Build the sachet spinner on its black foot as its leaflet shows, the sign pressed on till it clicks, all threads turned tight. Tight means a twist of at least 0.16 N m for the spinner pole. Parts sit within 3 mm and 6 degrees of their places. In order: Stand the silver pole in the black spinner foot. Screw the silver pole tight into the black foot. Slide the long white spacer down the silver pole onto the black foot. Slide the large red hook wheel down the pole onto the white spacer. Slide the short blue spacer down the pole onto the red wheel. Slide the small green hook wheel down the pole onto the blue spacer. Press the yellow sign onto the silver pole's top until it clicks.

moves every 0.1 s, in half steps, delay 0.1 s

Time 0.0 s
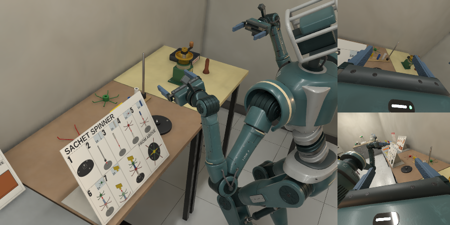C536 R591660629427507432432501573110e664721648 L509669534447508584580471553110e559735470

hold
R500496500 L500494500
R500482500e500482500 L500482500e500482500
R500464500e500464500 L500466500e502466501
R500452500e499454502 L500454500e498454499
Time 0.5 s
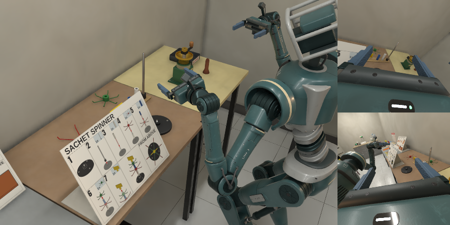C536 R591657629427507432432501573110e664719648 L509665534447508584580471553110e558733469

R500452500e497454503 L500450500e491452496
R500454500e499456502 L500452500e493454498
R500460500e500460500 L500460500e502462501
R500466500e503464497 L500466500e507466502
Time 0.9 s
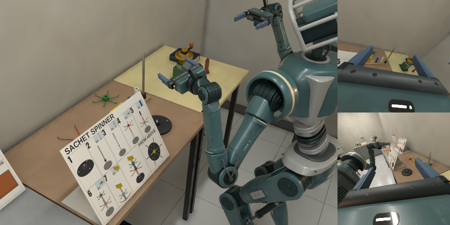C536 R591648629427507432432501573110e663709648 L509656534447508584580471553110e557722469

R500476500e505472494 L500476500e514474504
hold
hold
hold
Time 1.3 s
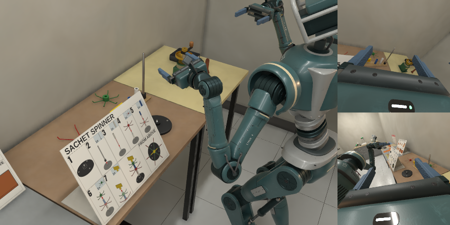C536 R591643629427507432432501573110e664703647 L509651534447508584580471553110e559717470

hold
hold
hold
B502503504
B505508509
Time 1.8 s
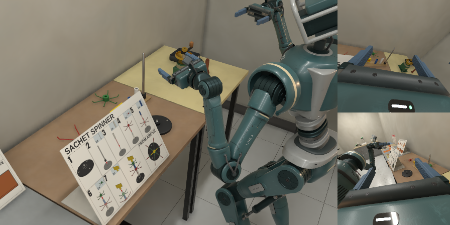C536 R591643629427507432432501573110e664703648 L509651534447508584580471553110e559717470

B507513514
B510518519
B512522525
B514526530
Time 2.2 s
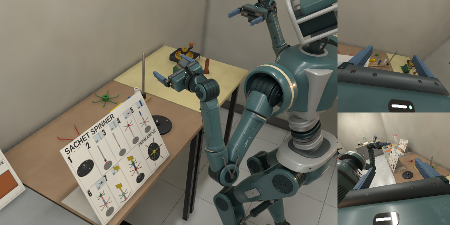C536 R582643626430507429429501570110e654703647 L504651528443508582578471556110e556717465

B516529533
B518532536
B519534539
B520536541
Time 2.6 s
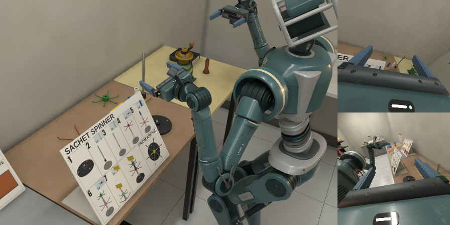C536 R562643617436507423423501564110e629703644 L493651513437508577573471563110e550717453

B520537541
B520538542
B520538542
B519536541
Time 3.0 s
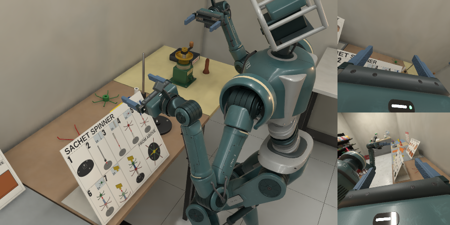C536 R535643602447507416416501553110e597703636 L480651490428508568564471571110e543717437

B518534539
B518532537
B516529533
B515527530
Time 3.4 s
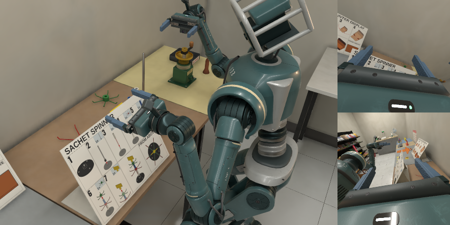C536 R508643581459507409409501541110e569703625 L469651462419508558554471579110e539717421

B513523525
B511519521
B508514516
B505509511
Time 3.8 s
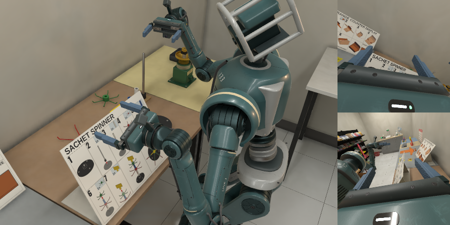C536 R493643567466507406406501534110e551703616 L464651445414508551547471583110e537717410

hold
hold
hold
hold
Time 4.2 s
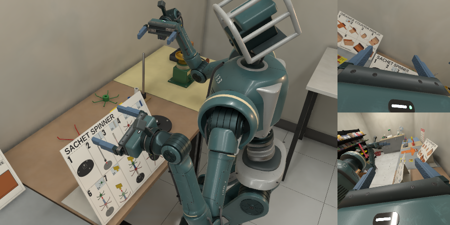C536 R490643563468507405405501532110e547703614 L463651441413508549546471584110e537717407

hold
E496501
E478504
E448509
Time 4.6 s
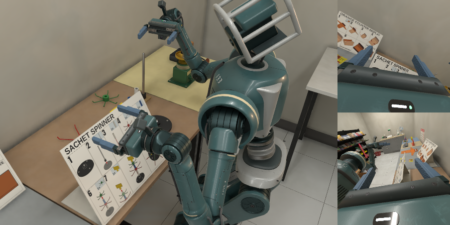C536 R491643563468507406405501532110e547703614 L463651441413508549546471584110e537717407

E414516
E386521
E371524
E369524
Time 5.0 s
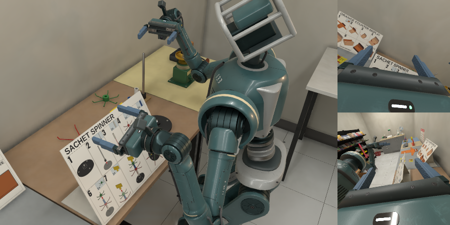C536 R491643563468507406405501532110e547703614 L463651441413508549546471584110e537717407

E383521
E412516
E448509
hold
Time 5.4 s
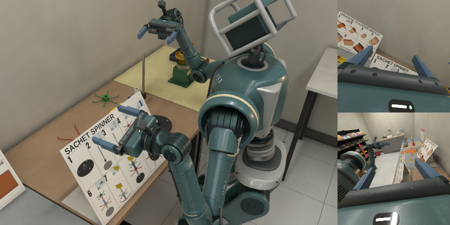C536 R491643563468507406405501532110e547703614 L463651441413508549546471584110e537717407

hold
hold
hold
hold
hold
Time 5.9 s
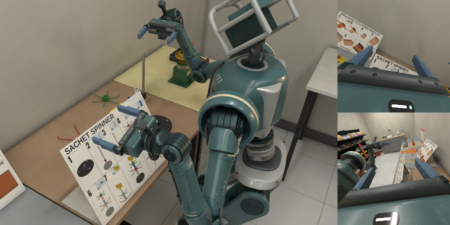C536 R491643563468507406405501532110e547703614 L463651441413508549546471584110e537717407

R498506507506496500460
R496512517513492502460
R494516526520490504460
R495520534526486506460
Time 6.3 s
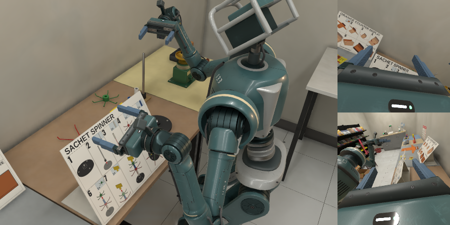C536 R490645566472513405404498528093e546701615 L463651441413508549546471584110e537717407

R494524539529484506460
R491528542532482507460e494450526
R490528543532482507463e503442537
R491526545532482507500e507436539
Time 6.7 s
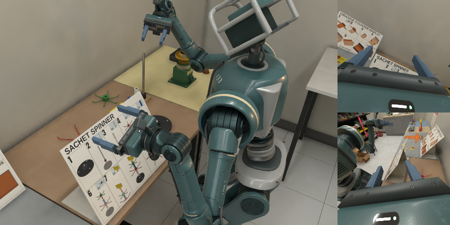C536 R488650574483533407402488514057e544692620 L463651441413508549546471584110e537717407

R491526545532482507500e509434535
R489528546533484508500e506434529
R489528546533484508500e507438523
R489526546532482507500e506442516
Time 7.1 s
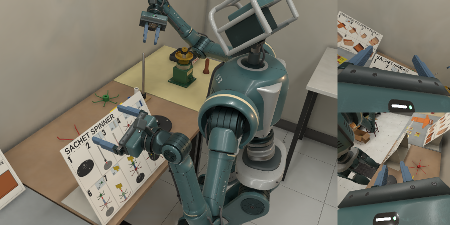C536 R486656584492554416402481497034e546678627 L463651441413508549546471584110e537717407

R491526548532482507500e503440513
R489526546532484507500e502444509
R488526547533484508500e498448504
R488526547533482508500e498450501 Le500500500
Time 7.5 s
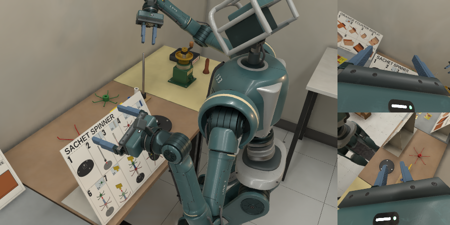C536 R484662595500573431404480479034e546665630 L463651441413508549546471584110e537717407

R486526549533482508500e500450500
R488526550532482507500e502452499
R488524550534482505500e498460494
R486524549533484508500e500464497
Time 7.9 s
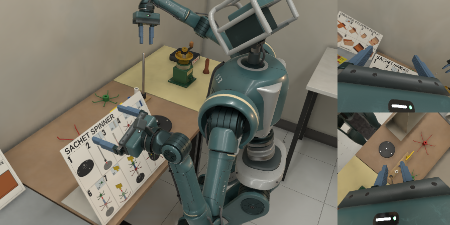C536 R481668606504587452410482461034e546655630 L463651441413508549546471584110e537717407

R486524549533482508500e506468498
R489524549532482507500e506468498
R488530544532482507500e507472499
R489534539532484507500e510482502
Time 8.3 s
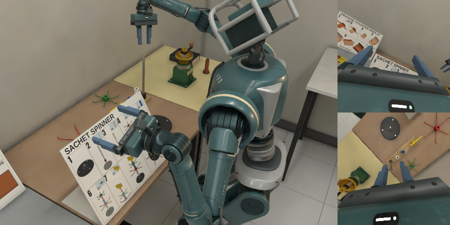C536 R478674617504597475417489445034e547647629 L463651441413508549546471584110e537717407

R491538529529484506500
R494536518526486506500
R498526510520490504500
R500518506511494504500
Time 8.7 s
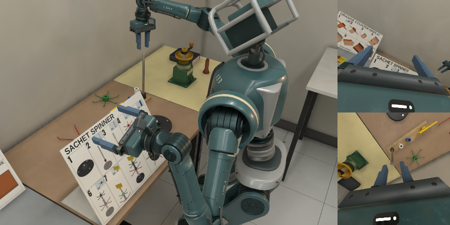C536 R477681622501600495424497435034e548646630 L463651441413508549546471584110e537717407

hold
hold
R500500500502500499500
hold
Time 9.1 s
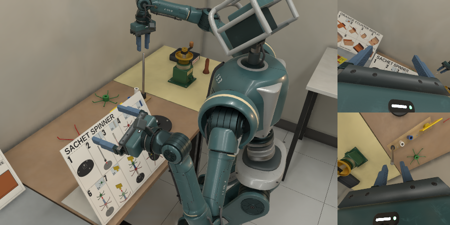C536 R477683623500600500426500433034e549646631 L463651441413508549546471584110e537717407

R499500498500500500500
R500502500
R503514503
R504528505
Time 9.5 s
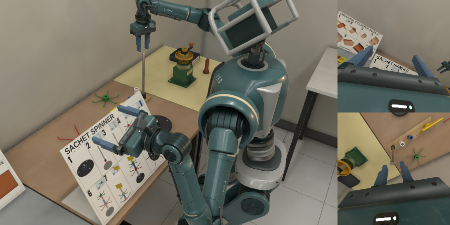C536 R477683623500600500426500433034e549646631 L463651441413508549546471584110e537717407

R502538506
R501544504
R501544502
R501542502
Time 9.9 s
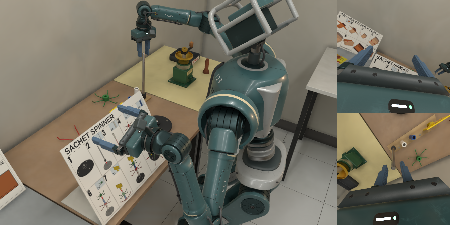C536 R477692624500600500426500433034e551650632 L463651441413508549546471584110e537717407

R501536502
R500528500500500500466
R499514498
R499506498
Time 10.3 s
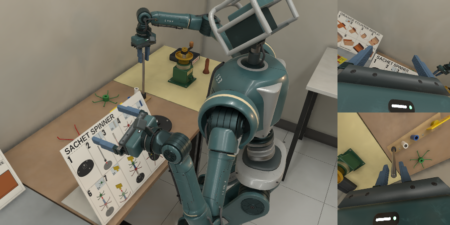C536 R478699624500600500426500433024e551653633 L463651441413508549546471584110e537717407

hold
hold
R500482500
R502464499
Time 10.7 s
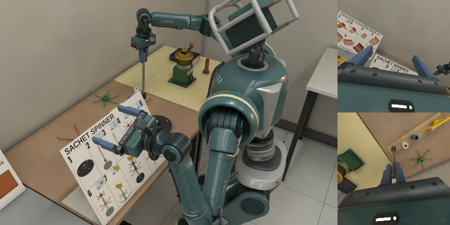C536 R478699624500600500426500433011e551654633 L463651441413508549546471584110e537717407

R504446489
R509442474
R520460446
R529484423
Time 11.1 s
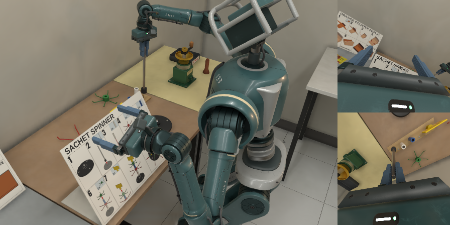C536 R479688620500600500426500433011e551650632 L463651441413508549546471584110e537717407

R534498410
R534502408e503494500
R533504406
R534506405
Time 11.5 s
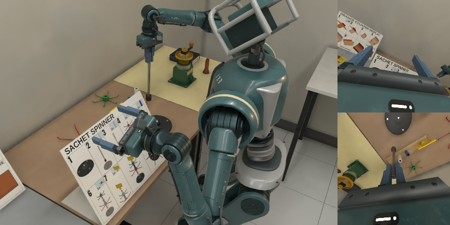C536 R486688600500600500426500433011e552649633 L463651441413508549546471584110e537717407

R534506405
R534506410
R530504419
R525502431
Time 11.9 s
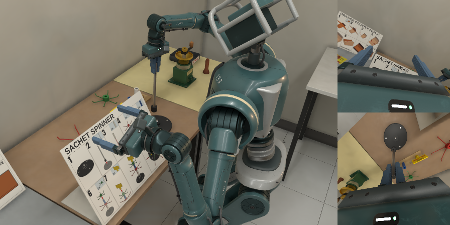C536 R493689582500600500426500433011e548648630 L463651441413508549546471584110e537717407

R516502452
R511502467
R507500484
hold
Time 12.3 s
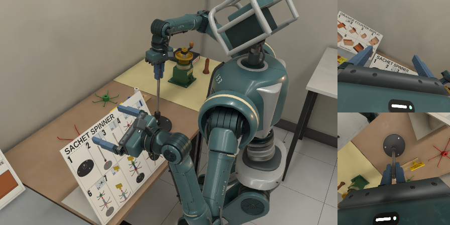C536 R497689570500600500426500433011e544647627 L463651441413508549546471584110e537717407

hold
R498500501
hold
hold
R497506497
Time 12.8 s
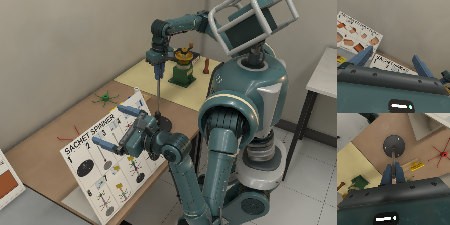C536 R497689570500600500426500433011e544647627 L463651441413508549546471584110e537717407

R495514497
R496516498
R497514500
R500514500
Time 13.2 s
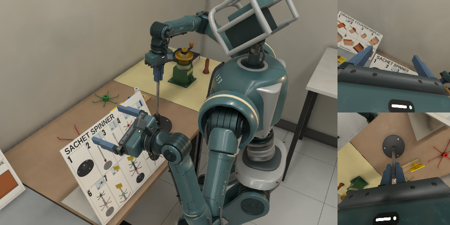C536 R497692569500600500426500433011e543648627 L463651441413508549546471584110e537717407

R500512500500506500500
R500508500498542501500e504494502
R499504498498580501500e504490502
R500504500500600500500
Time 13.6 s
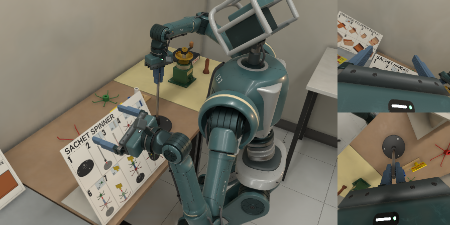C536 R497694569500600500418500443011e544649627 L463651441413508549546471584110e537717407

R500504500498602501500
R499504498498602501500
R497504500500602500500e502488499
R497504500498602501500
